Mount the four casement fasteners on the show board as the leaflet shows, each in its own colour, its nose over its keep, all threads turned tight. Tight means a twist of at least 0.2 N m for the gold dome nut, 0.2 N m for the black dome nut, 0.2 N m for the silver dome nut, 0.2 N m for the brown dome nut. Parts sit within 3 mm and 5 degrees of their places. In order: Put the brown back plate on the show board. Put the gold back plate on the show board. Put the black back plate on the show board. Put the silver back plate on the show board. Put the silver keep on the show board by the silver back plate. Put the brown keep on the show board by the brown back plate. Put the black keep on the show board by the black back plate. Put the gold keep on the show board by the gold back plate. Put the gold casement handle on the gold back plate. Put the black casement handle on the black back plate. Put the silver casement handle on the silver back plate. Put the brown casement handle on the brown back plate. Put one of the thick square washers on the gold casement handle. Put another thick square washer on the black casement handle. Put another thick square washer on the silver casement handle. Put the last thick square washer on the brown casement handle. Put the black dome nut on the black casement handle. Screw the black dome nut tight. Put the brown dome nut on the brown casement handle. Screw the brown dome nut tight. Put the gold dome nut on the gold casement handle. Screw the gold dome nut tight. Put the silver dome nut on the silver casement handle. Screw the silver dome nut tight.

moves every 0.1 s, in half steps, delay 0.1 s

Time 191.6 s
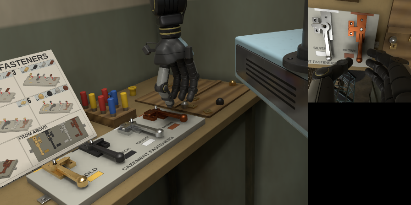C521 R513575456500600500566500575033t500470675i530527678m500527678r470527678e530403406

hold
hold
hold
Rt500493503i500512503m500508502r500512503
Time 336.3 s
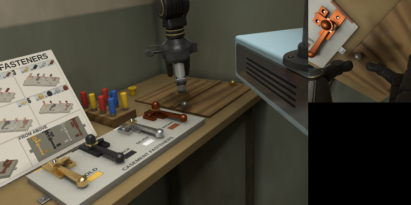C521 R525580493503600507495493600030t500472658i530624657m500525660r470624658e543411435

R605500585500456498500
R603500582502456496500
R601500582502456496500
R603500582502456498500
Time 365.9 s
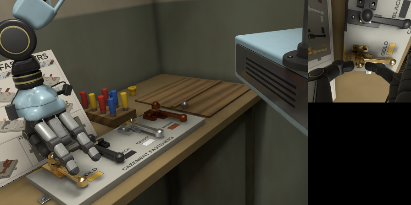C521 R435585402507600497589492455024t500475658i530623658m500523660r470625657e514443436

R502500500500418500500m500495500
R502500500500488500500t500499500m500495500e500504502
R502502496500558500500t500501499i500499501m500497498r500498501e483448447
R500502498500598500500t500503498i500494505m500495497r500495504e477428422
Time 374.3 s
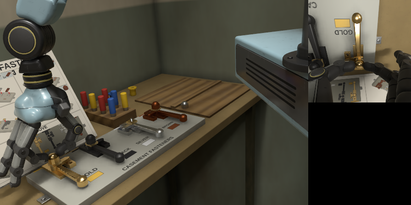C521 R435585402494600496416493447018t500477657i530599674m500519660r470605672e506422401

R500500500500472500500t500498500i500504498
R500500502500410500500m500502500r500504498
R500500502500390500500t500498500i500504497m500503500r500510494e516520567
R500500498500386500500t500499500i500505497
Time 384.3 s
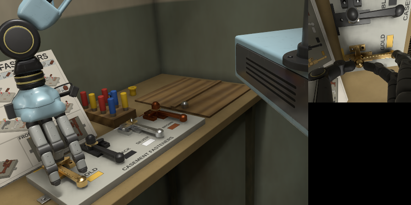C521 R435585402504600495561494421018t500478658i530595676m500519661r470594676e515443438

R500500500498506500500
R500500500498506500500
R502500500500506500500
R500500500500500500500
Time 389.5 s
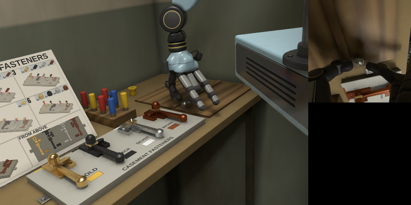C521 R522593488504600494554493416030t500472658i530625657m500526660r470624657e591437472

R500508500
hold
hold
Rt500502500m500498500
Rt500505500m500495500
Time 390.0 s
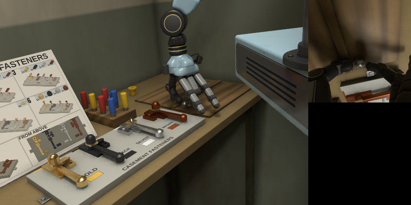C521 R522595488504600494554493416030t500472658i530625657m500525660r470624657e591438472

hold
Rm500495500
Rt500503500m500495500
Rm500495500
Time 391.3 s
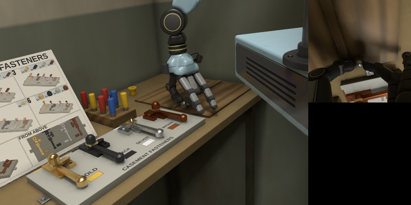C521 R522593488504600494554493416018t500476658i530612667m500518660r470614666e592437472

R500476500t500507497i500493505r500493505
R500476500i500493504m500490495r500494503
R500482500t500508496i500494504m500489494r500496502
R500488500i500494503m500488494r500495503
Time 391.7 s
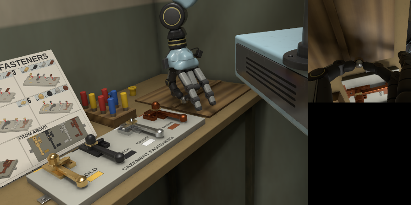C521 R522589488504600494554493416018t500477658i530604672m500518661r470606671e593434470

Rt500509496i500494503m500487494r500492504
hold
Ri500495502m500487493r500494503
hold
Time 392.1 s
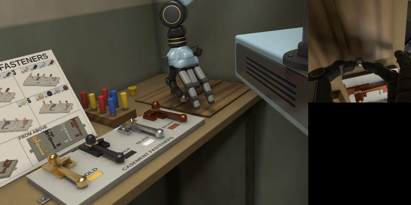C521 R522588488504600494554493416018t500477659i530598675m500518661r470598675e593434470

R498496500500498500500r500497501
R496478496500490500500
R489458489500480500500
R472444472500470500500e503476484
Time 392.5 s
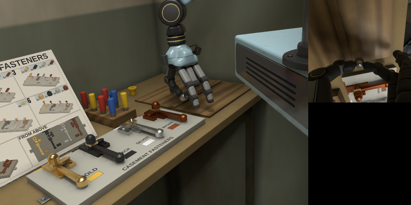C521 R521584487504600494560493420018t500477659i530596675m500518661r470595676e594431469

R449446455500462500500e487480485
R426460435500454500500
R411474420500448500500
R401490412500444500500
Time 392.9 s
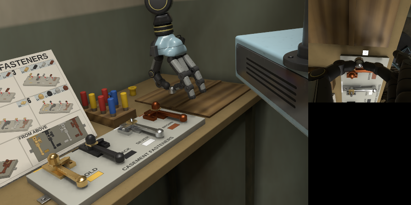C521 R507576475506600496582493443018t500477659i530596675m500518661r470595676e587428466

R401498412500444500500
R409502418500448500500
R416504425500454500500
R432510438498462500500
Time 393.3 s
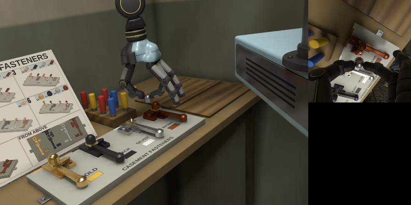C521 R489576459507600499597493476018t500477659i530596675m500518661r470595676e571432465

R443514448498468502500
R460516465500476502500e462526504
R477518477500482502500e472524504
R489514489500490500500e488516505
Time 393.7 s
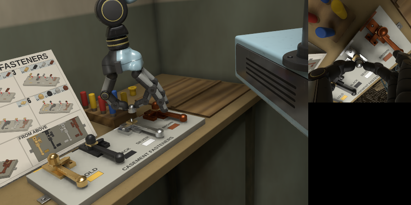C521 R479579450507600500600493495018t500477659i530596675m500518661r470595676e563437466

R498508498
hold
R502500500500500502500
hold
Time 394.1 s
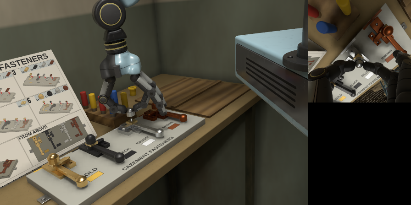C521 R479580450507600500600493497018t500477659i530596675m500518661r470595676e562438466

hold
R500500500
R500504500
R500508498
R500510498
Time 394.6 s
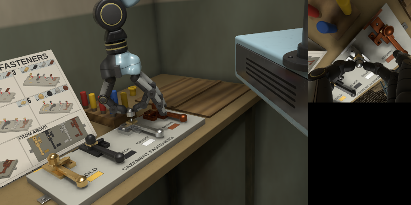C521 R479581450507600500600493497018t500477659i530596675m500518661r470595676e562439466

R500510498
R500512500
R500512500
R500510500
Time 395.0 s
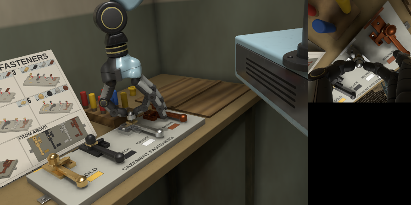C521 R479584450507600500600493497018t500477659i530596675m500518661r470595676e561440467

R500508500
R500498500
hold
hold
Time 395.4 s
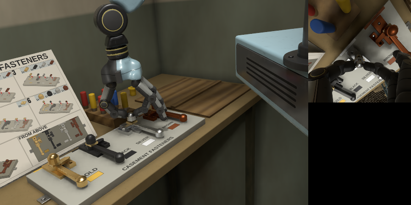C521 R479584450507600500600493497018t500477658i530596675m500519661r470595676e561440467

hold
hold
hold
R500500500500540498500
R500500500500580498500
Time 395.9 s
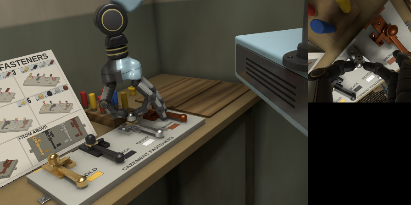C521 R479584450507600499600493495018t500477658i530596675m500519661r470595676e560439466

R500500500500600500500
R502502500500602500500
R502502500500602500500e472460462
R500502502500604500500e467454456
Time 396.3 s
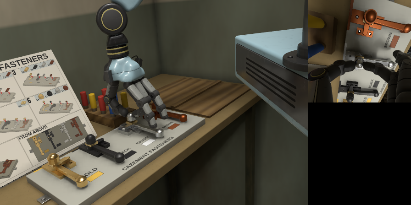C521 R479584450505600495573493432018t500477658i530596675m500519661r470595676e556433461

R500502502500606500500
R502502502500606500500
R502502500498606500500
R502502500500606500500
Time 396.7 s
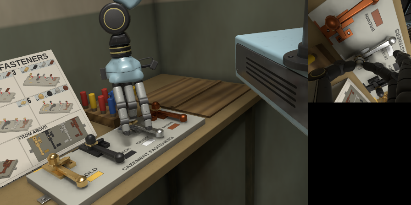C521 R478584450500600493507493400018t500478658i530596675m500519661r470595676e551425453

R502502500500606500500
R502502500500608498500
R502502500498610500500t500507496i500499501m500487493
R502502500498610500500t500503498m500494497
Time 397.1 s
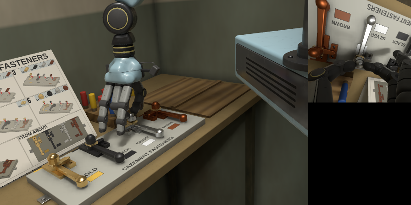C521 R478584450496600495436493424018t500478658i530595676m500519661r470595676e544418443

R502502498500610500500t500499500i500500499m500499500
R502502498500554498500i500500499m500501500
R500502498500468500500t500499500
R502502502500406500500t500499500i500501500m500502500
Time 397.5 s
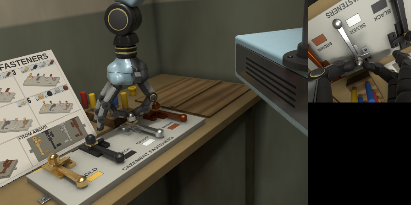C521 R479584450494600497406493466019t500477658i530595675m500519661r470595676e540416437

R500500504500386500500t500498500i500503499m500503500r500502499
R500500498500386500500t500497500m500503500
R500500498500390500500t500499500i500505498r500505498e535532548
R500500500500394500500i500513493m500501499r500516491
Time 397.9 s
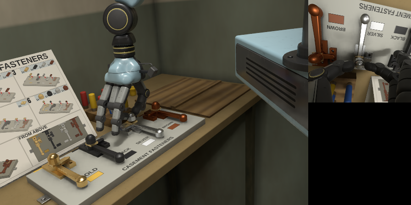C521 R479585450497600493457493410025t500475658i530597674m500523661r470596675e549422449

R498500500500394500500i500516491r500520488
R500500500500394500500i500516490r500519487
R502500500500394500500i500513491r500513491
R500500500500394500500i500510492r500508494
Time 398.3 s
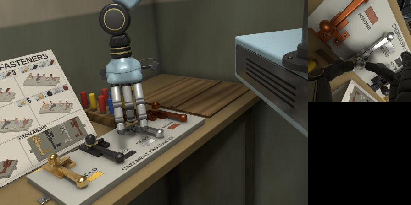C521 R479584450503600493531493405025t500475658i530615664m500523660r470618662e554429457

R500500498500394500500i500507494r500504497
R500500500500396500500t500501500m500499500r500501498
R500500498500396500500t500504500m500496500
R500500498500398500500t500505500m500495500
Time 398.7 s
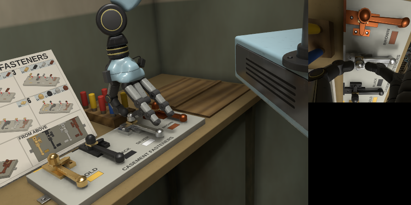C521 R479584450507600496587493452024t500475658i530624658m500523660r470622659e557436463

R500500498500436500500m500495500
R502500500500512500500t500499500m500495500
R500500498500574500500t500501499i500500501m500496498r500505496
R500502500500602500500t500503498i500494505m500494497r500502499e472458462
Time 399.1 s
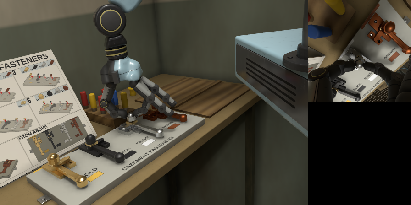C521 R479584450507600498596492473018t500477658i530624657m500519661r470619662e557436463

R500502502500606500500i500493506m500496497r500499500
R500500502500608500500m500495497r500497502
R500500502500608500500i500499500m500494497r500493505
R502500500500608500500t500505498i500500499m500492496r500492506
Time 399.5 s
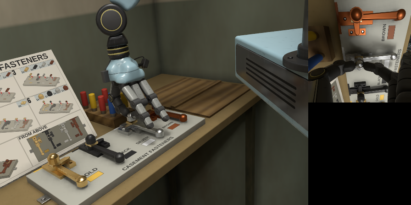C521 R479584450504600494551493414019t500477658i530615666m500519660r470618662e552428455

R500500500500608500500i500501500m500491496r500492506
R500500500500610500500t500506497i500501499m500490495r500492505
R500500500500612500500i500501499r500493505
R500500500500612500500t500507497i500497502m500489495r500493504
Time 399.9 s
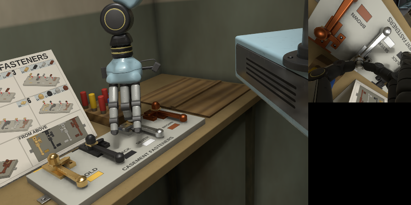C521 R479584450498600493476493403018t500477658i530612667m500519660r470608669e546421447

R502500500500610500500i500494504m500488494r500493504
R502500500500610500500t500504498i500497502m500493497r500498501e454472439
R502500500500614500500t500501500i500502498m500499500r500504498
R500500500500574500500t500499500i500504497m500501500
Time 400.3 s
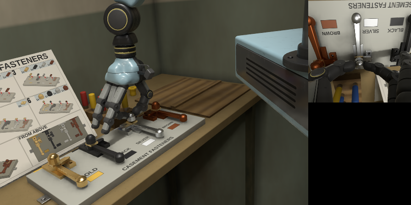C521 R479585450494600496414493449018t500477658i530608670m500519660r470603673e538415435

R500500500500488500500
R500502500500414500500t500498500m500502500
R502502502500384500500m500502500
R500500500500382500500i500505496m500502500r500508495
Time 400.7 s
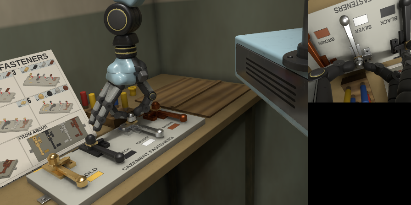C521 R479585450494600495423493437021t500476658i530612667m500521660r470607671e542418440

R500500498500386500500i500506496m500502500r500508494
R500500500500388500500i500508494r500510492
R500500500500388500500i500507495r500505496e527532542
R500500500500390500500i500504496r500507494
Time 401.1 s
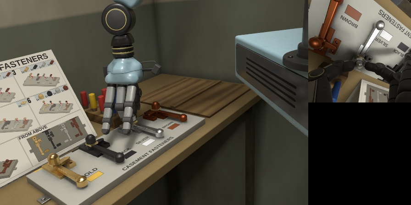C521 R479585450500600493494493400024t500475658i530620662m500523661r470613667e549424451

R500500498500392500500i500504496
R500500500500394500500i500503497r500505496
R500500500500394500500r500506495
R500500498500394500500t500501500i500501499m500498500r500510492e527542542
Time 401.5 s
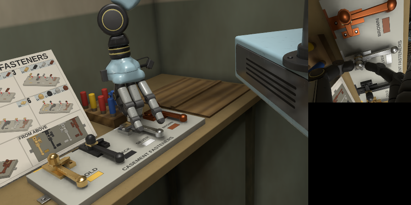C521 R479585450505600494565493424025t500475658i530624658m500523661r470616665e554431458

R500500498502396500500t500505500m500495500e531546544
R502500500500398500500m500494500
R500500498500442500500t500504500m500494500
R500500498500520500500t500500499m500498499
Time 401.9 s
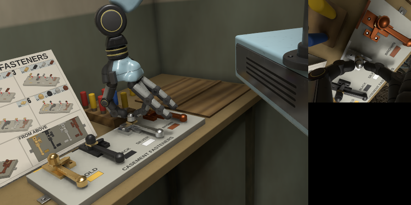C521 R479584450507600499599493487018t500477659i530624657m500519661r470622659e559438465

R500502498500580500500t500502497i500496504m500494496r500499500
R500502498500602500500t500503497i500494505m500493496r500496503e474464466
R500500500500604500500t500505498i500493506m500492496r500495504e469454456
R500500500500604500500t500506498i500492506m500491496r500497502
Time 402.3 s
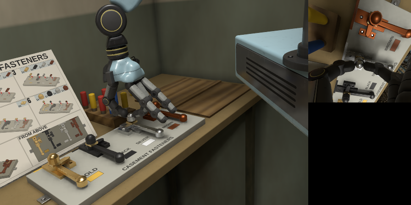C521 R479585450506600496579493439019t500477658i530620661m500519660r470616664e554432459

R500500502500606500500i500492506m500490496r500499501
R500500502500606500500t500507497i500492506m500489495r500499500
R500500500500606500500i500492505r500500499
R500500500500606500500t500508497i500492505m500488494r500498501
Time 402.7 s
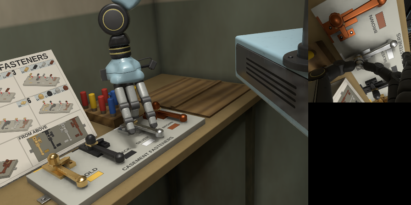C521 R479585450501600493516493402018t500477658i530611668m500519660r470611668e550425452

R500500500500608500500i500493504m500487494r500492505
R502500500500610500500i500492504
R502500500500612500500i500493503r500492505
R502502500498612500500t500505498i500498501m500492496r500498501
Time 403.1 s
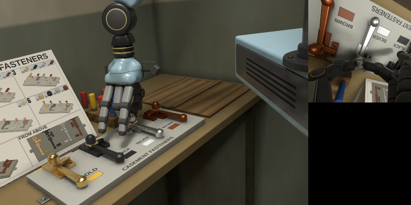C521 R479585450496600494442493418018t500477658i530601673m500519661r470604672e543418442

R502502500500614500500t500501499i500504498m500498499r500504498
R500500500500598500500t500499500i500505498m500501500r500505497
R500500500500556500500
R500500500500518500500t500498500m500502500
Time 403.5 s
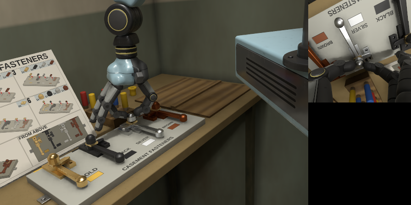C521 R478584450493600498403493478019t500477658i530604672m500520661r470607671e536414432

Rt500498500
R500500498i500501499m500503500r500502499
Rt500499500i500510494r500509494
R502500500500496500500i500515490r500512491
